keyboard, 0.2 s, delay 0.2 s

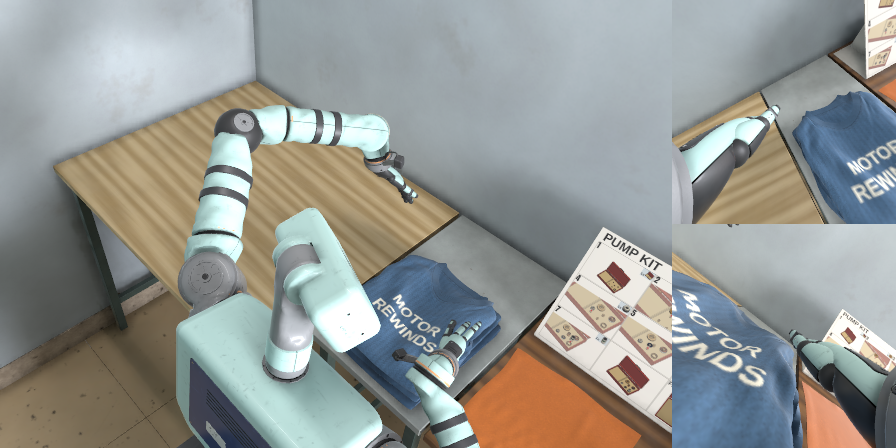R 302 1117 766, 12 91 40, 67 -37 64, 21, tips 45 88 62, 21 114 88, 4 129 86. L 168 936 1023, -5 85 -53, -60 -45 -66, 24, tips 46 -87 63, 22 -119 84, 4 -128 86. Base. Camera 1174, 3 69 72, 100 -5 0

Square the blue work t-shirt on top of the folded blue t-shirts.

R> d8 r19 w3 k4 j3 z4
